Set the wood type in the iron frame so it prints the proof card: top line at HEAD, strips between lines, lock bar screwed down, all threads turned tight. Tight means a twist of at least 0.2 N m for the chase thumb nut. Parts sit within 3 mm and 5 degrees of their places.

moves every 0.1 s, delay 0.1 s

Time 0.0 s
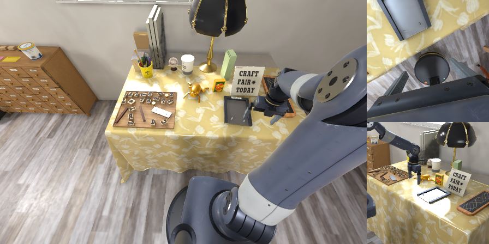C556 R586636343500600499596500473110e556530281

hold
R500500499 B502504503
B507514512
B513528523
B518540532
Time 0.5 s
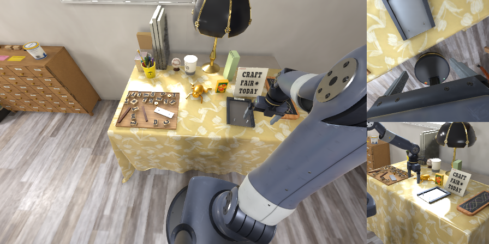C556 R585637344500600499596500473110e556530282

B522547539
B524551543
B523550542
R500499499 B521546538
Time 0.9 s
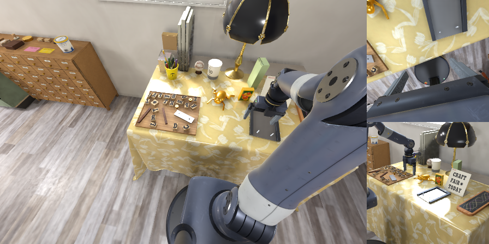C556 R586637343500600499596500473110e559530278

B517537531
B512526522
B506512510
hold
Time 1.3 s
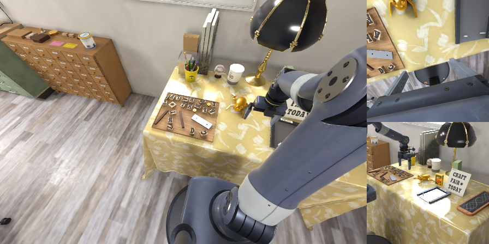C556 R586636343500600499596499473110e558530280

hold
hold
hold
R497495500
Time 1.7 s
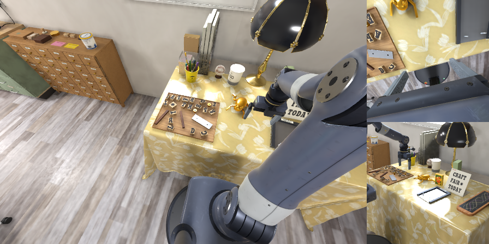C556 R586636343500600499596500473110e556530281

R492487500
R479472501500499500500
R466458503500497500500
R451448505500496500500
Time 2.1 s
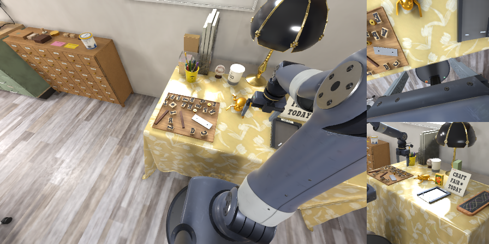C556 R579628344500600499597500474110e553528277

R443448505500496501500
R439455505500496501500
R437466506500496501500
R435480507500496501500
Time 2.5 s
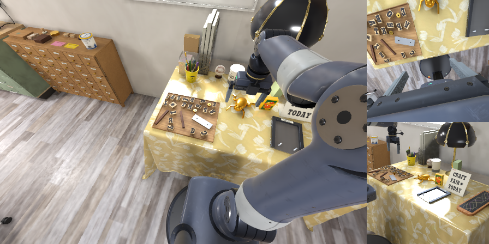C556 R551605347500600500598499481110e544525266

R435492506500496501500
R435498506500496501500
R437500507500496501500
R438501506500496501500
